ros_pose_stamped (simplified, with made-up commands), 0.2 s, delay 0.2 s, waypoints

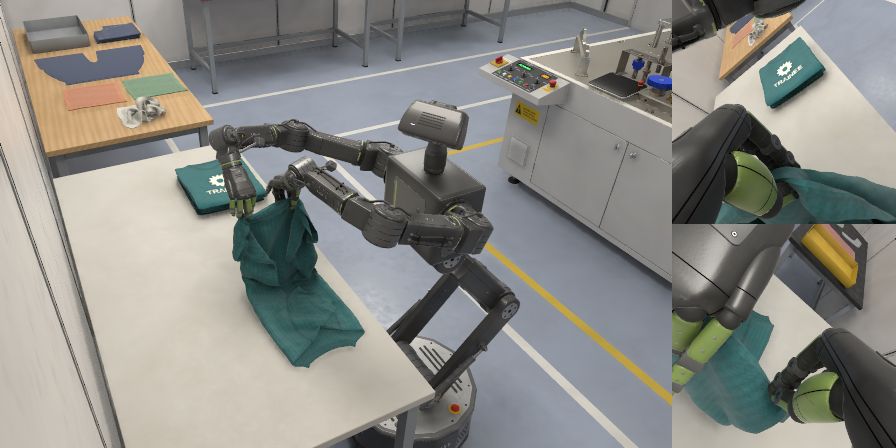R 548 -171 304, 1 -2 -100, -6 100 -2, 0, tips 16 45 124, 22 50 126, 7 52 127, -13 47 121, -28 49 109. L 413 -179 294, 0 -12 -99, -6 99 -12, 0, tips 16 -31 123, 21 -45 124, 5 -44 124, -12 -47 122, -28 -103 103. Base. Camera 984 1187 1274, -39 -72 -58, -89 46 2
right_pose: {position: {x: 0.5480, y: -0.1707, z: 0.3042}, orientation: {x: -0.030, y: 0.999, z: -0.011, w: 0.005}}
right_gripper: {position: 0.0000}
right_thumb: {thumb_x: 0.0159, thumb_y: 0.0449, thumb_z: 0.1237}
right_index: {index_x: 0.0221, index_y: 0.0498, index_z: 0.1256}
right_middle: {middle_x: 0.0070, middle_y: 0.0517, middle_z: 0.1266}
right_ring: {ring_x: -0.0127, ring_y: 0.0473, ring_z: 0.1215}
right_little: {little_x: -0.0278, little_y: 0.0489, little_z: 0.1092}
left_pose: {position: {x: 0.4135, y: -0.1791, z: 0.2938}, orientation: {x: 0.028, y: -0.998, z: 0.059, w: 0.001}}
left_gripper: {position: 0.0000}
left_thumb: {thumb_x: 0.0157, thumb_y: -0.0307, thumb_z: 0.1230}
left_index: {index_x: 0.0213, index_y: -0.0445, index_z: 0.1236}
left_middle: {middle_x: 0.0045, middle_y: -0.0437, middle_z: 0.1236}
left_ring: {ring_x: -0.0122, ring_y: -0.0470, ring_z: 0.1218}
left_little: {little_x: -0.0280, little_y: -0.1029, little_z: 0.1031}
base: {forward: 0.0000, left: 0.0000, turn_left: 0.000}

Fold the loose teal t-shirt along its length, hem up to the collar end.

right_pose: {position: {x: 0.5472, y: -0.1635, z: 0.3042}, orientation: {x: -0.030, y: 0.999, z: -0.010, w: 0.006}}
right_thumb: {thumb_x: 0.0206, thumb_y: 0.0826, thumb_z: 0.1008}
right_index: {index_x: 0.0180, index_y: 0.0243, index_z: 0.1123}
right_middle: {middle_x: 0.0048, middle_y: 0.0382, middle_z: 0.1189}
right_ring: {ring_x: -0.0127, ring_y: 0.0481, ring_z: 0.1219}
right_little: {little_x: -0.0278, little_y: 0.0484, little_z: 0.1091}
left_pose: {position: {x: 0.4127, y: -0.1720, z: 0.2938}, orientation: {x: 0.029, y: -0.998, z: 0.061, w: 0.004}}
left_thumb: {thumb_x: 0.0167, thumb_y: -0.0408, thumb_z: 0.1199}
left_index: {index_x: 0.0196, index_y: -0.0384, index_z: 0.1201}
left_middle: {middle_x: 0.0041, middle_y: -0.0428, middle_z: 0.1223}
left_little: {little_x: -0.0280, little_y: -0.1031, little_z: 0.1030}
base: {forward: 0.0000, left: -0.0074, turn_left: 0.000}
